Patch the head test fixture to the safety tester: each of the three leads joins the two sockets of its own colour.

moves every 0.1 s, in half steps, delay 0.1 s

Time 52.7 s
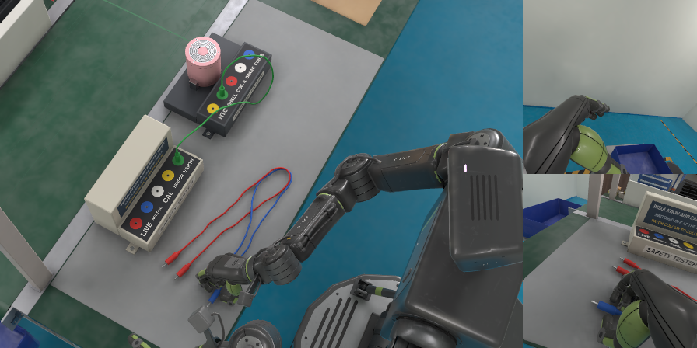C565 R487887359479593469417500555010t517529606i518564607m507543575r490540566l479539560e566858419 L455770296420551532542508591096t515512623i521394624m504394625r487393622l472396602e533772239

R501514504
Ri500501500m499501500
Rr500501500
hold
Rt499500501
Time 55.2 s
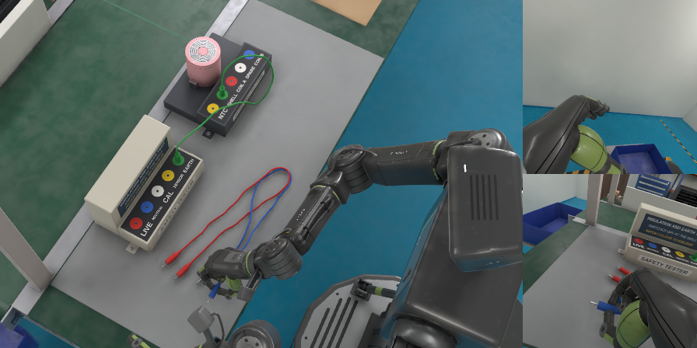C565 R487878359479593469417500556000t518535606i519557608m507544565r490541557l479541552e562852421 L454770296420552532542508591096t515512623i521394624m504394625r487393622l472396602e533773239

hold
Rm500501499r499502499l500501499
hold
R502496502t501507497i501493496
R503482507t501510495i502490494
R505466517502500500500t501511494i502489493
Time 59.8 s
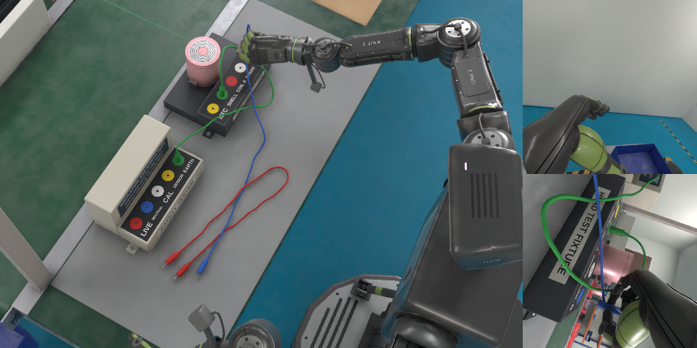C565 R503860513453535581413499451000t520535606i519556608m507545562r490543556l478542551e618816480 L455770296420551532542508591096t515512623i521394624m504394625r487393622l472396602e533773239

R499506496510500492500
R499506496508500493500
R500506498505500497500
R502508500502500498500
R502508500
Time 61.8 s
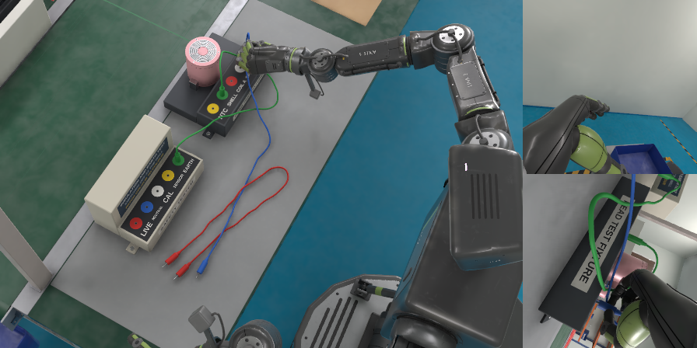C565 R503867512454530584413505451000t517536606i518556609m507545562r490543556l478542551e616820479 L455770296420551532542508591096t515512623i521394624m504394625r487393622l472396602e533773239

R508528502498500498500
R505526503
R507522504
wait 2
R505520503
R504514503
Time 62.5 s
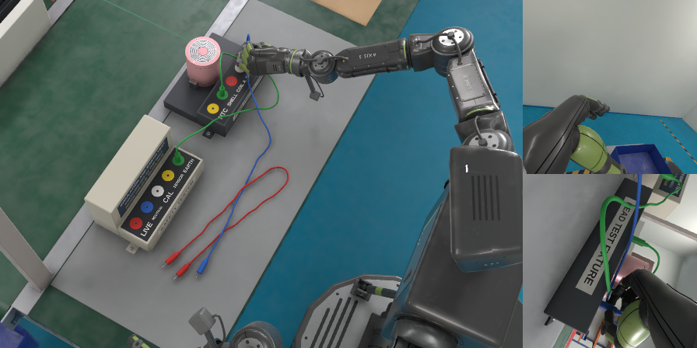C565 R503868512454530584413504451000t517537606i518557609m507545562r490543556l478542551e616822478 L455770295420551532541508591096t515512623i521394624m504394625r487393622l472396602e533773239

R502508500
R500502500
R500498500
Rt505526481i507474479
hold
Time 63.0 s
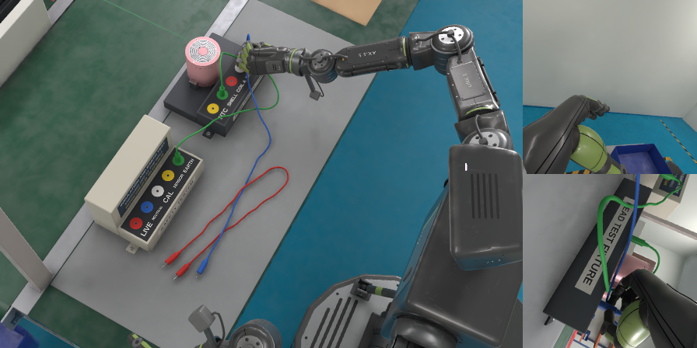C565 R503868512455531583413505451000t518536606i518556609m507545562r490543556l478542551e616820479 L455770296420551532542508591096t515512623i521394624m504394625r487393622l472396602e533773239

hold
R500500498t504524483i506476481m500500501r500500501l500500501
Rt502513493i503488490m500499505r500500503l501498502
Rt500499499i500503497m500498508r500498507l501499505
Rt500493500i499509499m500500506r500498508l501498504
Rt499491501i499509500m500500504l500499503
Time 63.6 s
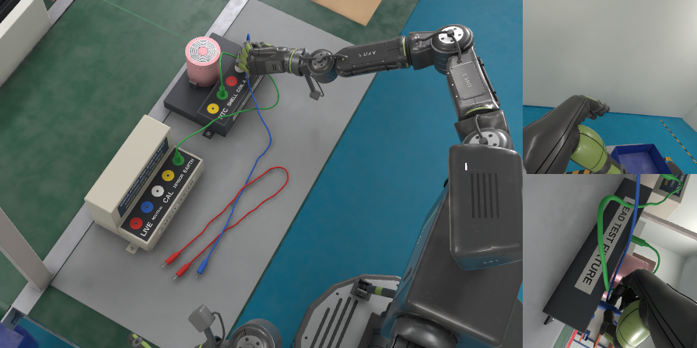C565 R503868512455531584413505451000t518535606i518558607m507543568r490542560l479541554e615820479 L455770296420551532542508591096t515512623i521394624m504394625r487393622l472396602e533773239

Rt500492501i499508501m500500502r500499503l500500502
Rt500497500m499500504r500500502l500500502
Rt500500499
Rr500500501l500500502
Rt500501500i500499500m500500501
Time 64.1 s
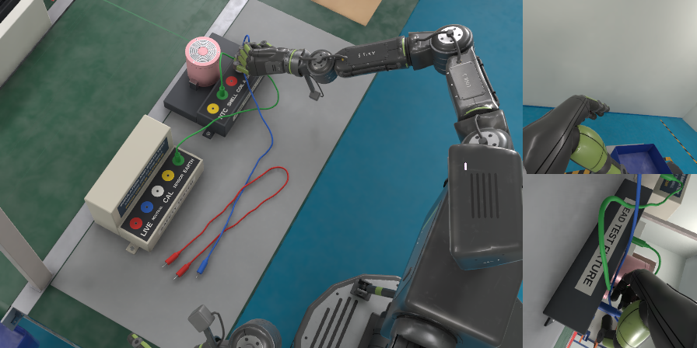C565 R503868512455531583413506451012t517528606i517567608m506544574r490540566l478540558e615820479 L455770296420551532542508591096t515512623i521394624m504394625r487393622l472396602e533773239

hold
R502496498l501499501
R506496491i500499500
R513496478i500499500
R519492457498502500500
R521486437494502501500i500499500
R520480423487504501500
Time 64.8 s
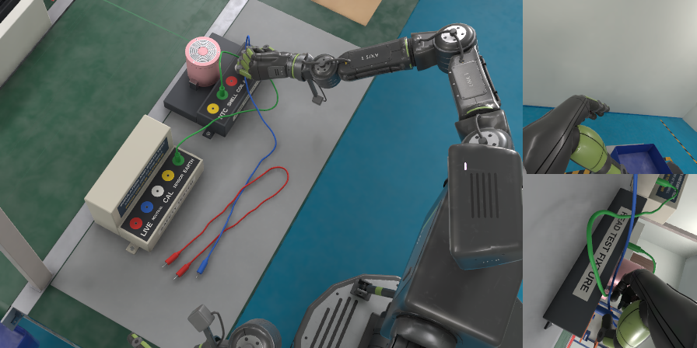C565 R505868507455532584413505451011t518529607i517566608m506543574r490540566l479539559e618819479 L455770296420552532542508591096t515512623i521394624m504394625r487393622l472396602e533773239

R516478415477506501500e507482504
R511474417469506502500e501478504
R506474422465508501500
R503478425465510501500
R500476424465510501500
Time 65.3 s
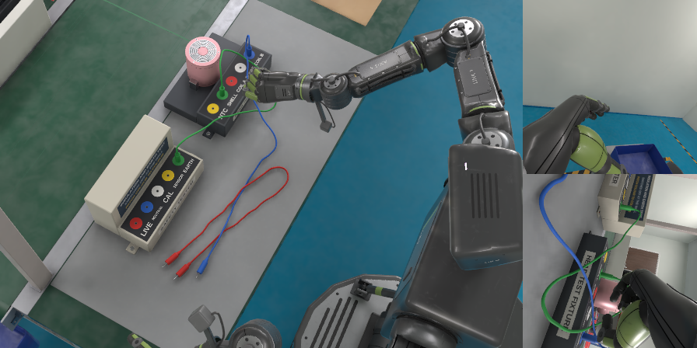C565 R509863484459549577410493456011t518529607i517565608m506543574r490540566l479539559e620815480 L455770296420551532541508591096t515512623i521394624m504394625r487393622l472396602e533773239

R498478424465508501500
R495478425465508499500
R495480427467510499500
R493484427465510499500
R492486431466510497500
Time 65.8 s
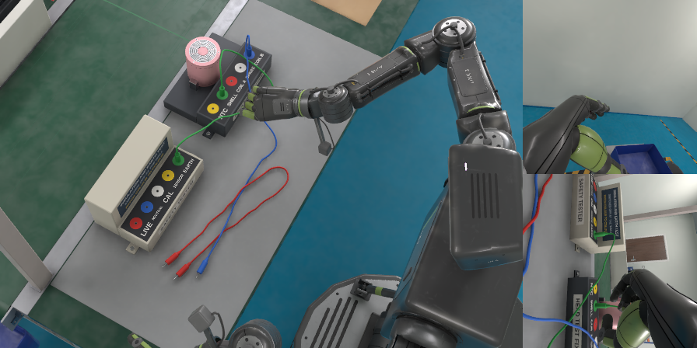C565 R508858463465572560407480469011t518529607i517565608m506543574r490540566l479539559e614815480 L455770296420551532541508591096t515512623i521394624m504394625r487393622l472396602e533773239

R492488431466512497500e458500495
R490492430468512497500
R488496430468512497500
R486498430466512497500
R486500430466512495500
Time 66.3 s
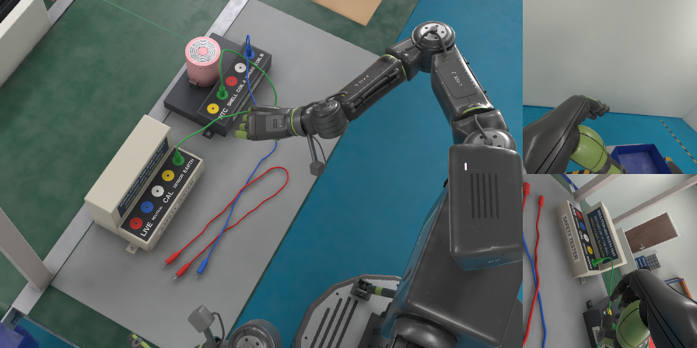C565 R505857443472588537404475487011t518529607i517565608m506543574r490540566l479539559e602817477 L455770296420551532541508591096t515512623i521394624m504394625r487393622l472396602e533773239

R484504429468514495500
R481508426468514497500
R480512422468514497500e445526470
R478514420468514495500
R475516417468516495500
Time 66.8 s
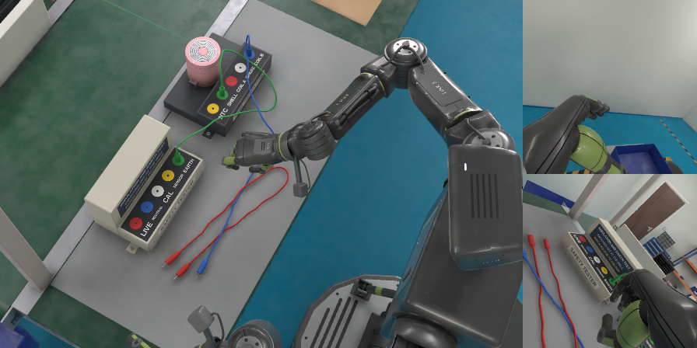C565 R500859421479597511403478507011t518529607i517565608m506543574r490540566l479539559e587824471 L454770296420552532541508591096t515512623i521394624m504394625r487393622l472396602e533773239

R473520415468516495500
R473524413470516496500
R473528415470518496500e451538441
R472530420470520496500e459536442
R472532427470520496500
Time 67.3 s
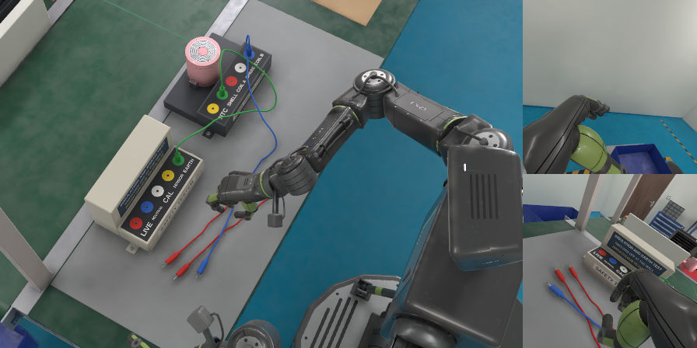C565 R492866396483597485405488527011t518529607i517565608m506543574r490540566l479539559e572835457 L454770296420552532541508591096t515512623i521394624m504394625r487393622l472396602e533773239

R473536435472518496500
R473540443476516497500
R476538456484512499500
R481534472492508500500
R488526487496502501500
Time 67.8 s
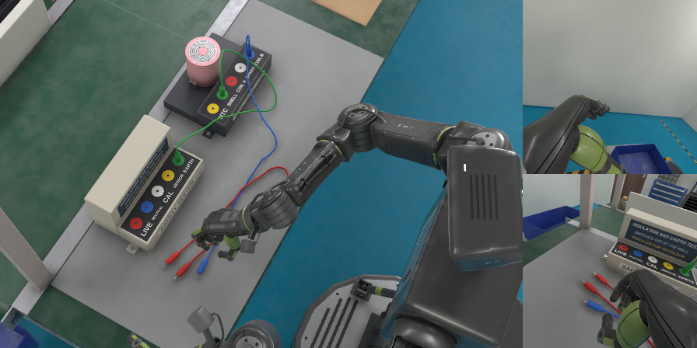C565 R484876378483592465410500544011t518529607i517565608m506543574r490540566l479539559e566845442 L454770296420552532541508591096t515512623i521394624m504394625r487393622l472396602e533773239

R496510497
hold
hold
hold
R494506499502502500500
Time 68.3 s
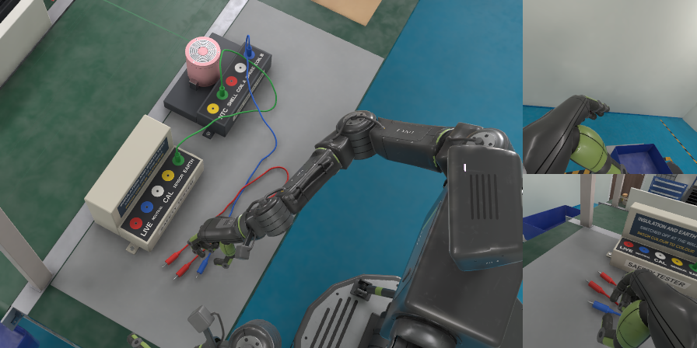C565 R483880376482592464411500545011t518529607i517565608m506543574r490540566l479539559e566847440 L455770296420552532542508591096t515512623i521394624m504394625r487393622l472396602e533773239

R484514497e486496487
R484518497502502498500
R490520500502502498500
R496520499
R500518500
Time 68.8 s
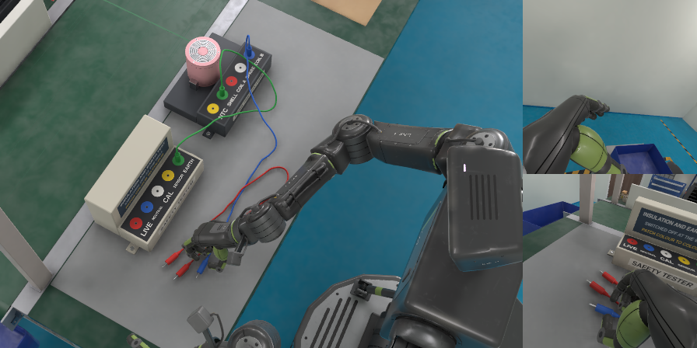C565 R479885376483592466411500546011t518529607i517565608m506543574r490540566l479539559e564847437 L454770296420552532542508591096t515512623i521394624m504394625r487393622l472396602e533773239

R502514502
R502512500
R502510500
R502508500
R504508501
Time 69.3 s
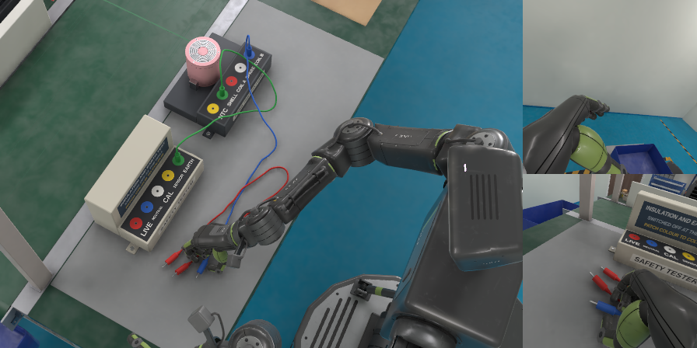C565 R479888376482592466411500546010t518529606i518565607m506543574r490540566l479539559e565848436 L455770296420551532542508591096t515512623i521394624m504394625r487393622l472396602e533773239

hold
hold
Rt500504500i501496501
hold
Ri500495500
Rt499503500i500495500
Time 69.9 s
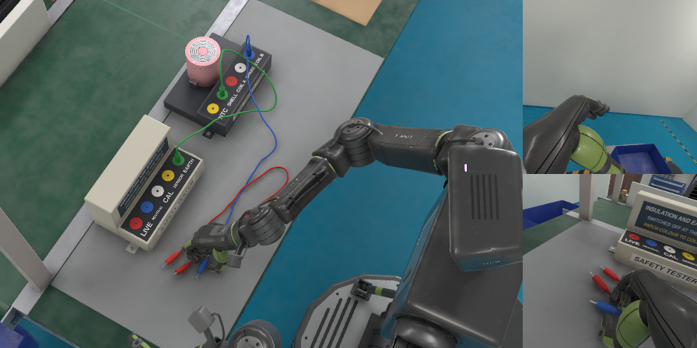C565 R479888376482592466411500546008t518531606i518564608m506543574r490540566l479539559e565848436 L455770296420551532542508591096t515512623i521394624m504394625r487393622l472396602e533773239

Ri500495500
Rt500499500i500499500
Rt500503498i501494497m500500499r500500499l500500499
Rt501509495i502489494m500500497r500500497l500500497
Rt501514493i502485492l501500497
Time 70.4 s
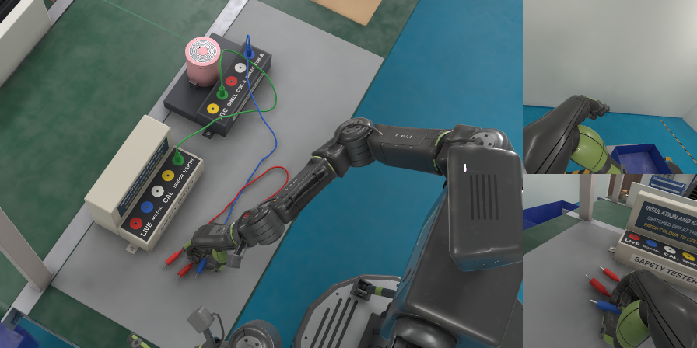C565 R479888376482592466411500546002t518534605i518560606m506543573r490540566l479539559e565848436 L454770296420551532542508591096t515512623i521394624m504394625r487393622l472396602e533773239

Ri502487494m500500497r500500497
R504498501m500500497r500500497l501501498
R504492501m500500497l501500498
R504480499t501513494i502487494m500500497r500500497l500500498
R502464498t501511494i501488494m500500497r500500497l500500498
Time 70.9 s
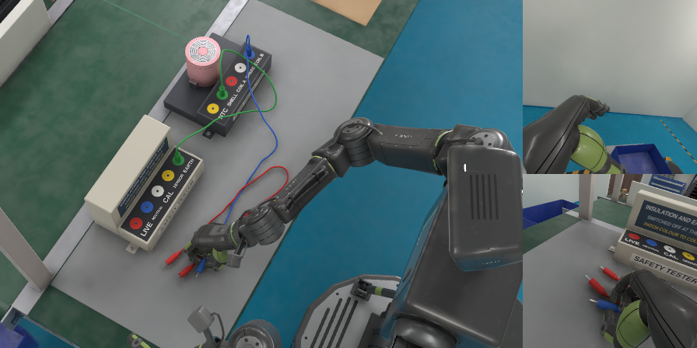C565 R479888376482592466411500546000t518536605i520558606m506543569r490540561l479540555e565848436 L455770296420552532542508591096t515512623i521394624m504394625r487393622l472396602e533773239

R502454500t501507497i501492497m500500497l500500498
R504450501t500505498i501494498m500500497r500501497l500501498e486478507
R502460500m500500497l500501498e489480506
R502480500m500501498
Rt501506497r500501499l500501499
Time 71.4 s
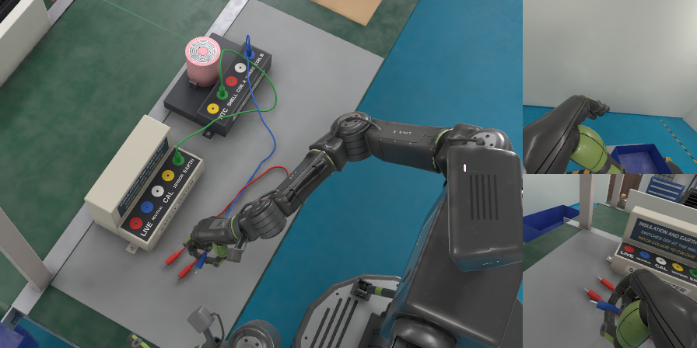C565 R479878376482592466411500546000t517536606i518558608m506543564r490541558l479540552e563844437 L455770296420551532542508591096t515512623i521394624m504394625r487393622l472396602e533773239

hold
hold
Rr499501499l500501500
R500488502t501509495i502490494r499502499
R499472506t501511494i502489493m500501500
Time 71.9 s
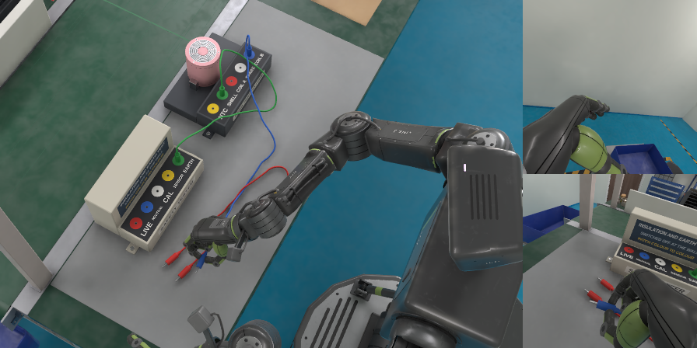C565 R479877376482592466411500546000t517536606i518558608m506544563r490542557l478541551e562844437 L454770296420552532542508591096t515512623i521394624m504394625r487393622l472396602e533773239

R494460509506496501500t502512494i503488493
R487460514516490501500
R483464515524486503500
R483474515526482501500
R482482517528480502500
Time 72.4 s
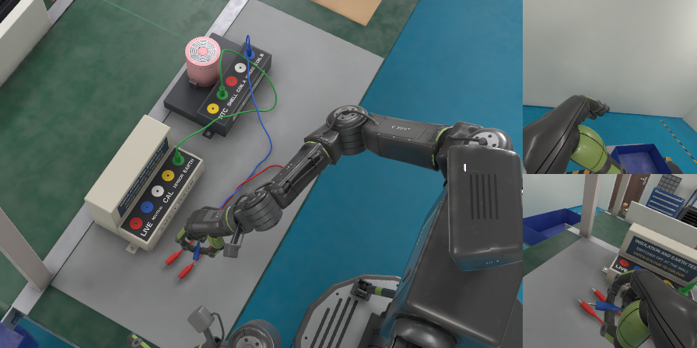C565 R476869379483595475409495540000t517536606i523556607m506545563r490543556l478542551e559838438 L454770296420551532542508591096t515512623i521394624m504394625r487393622l472396602e533773239

R480484518530482504500
R480486518530482504500
R480486518530482504500t503513493e484464501
R482488517529482506500
R482488517529482506500
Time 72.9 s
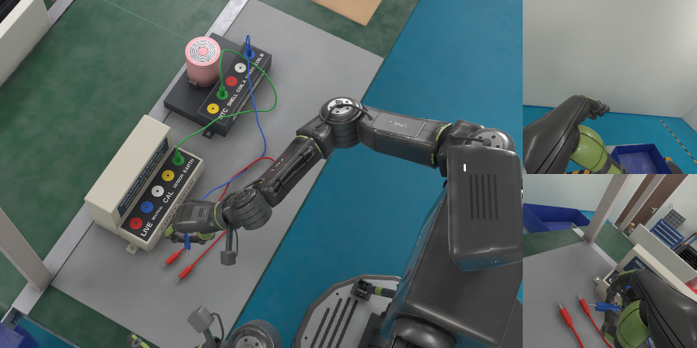C565 R470865384483599499403484520000t517536606i524556607m506545563r490543556l478542551e554829438 L454770296420552532541508591096t515512623i521394624m504394625r487393622l472396602e533773239

R483490515530482504500
R485490515529482506500t504513493
R485490515529484506500
R484490517529484506500
R485488515531484507500
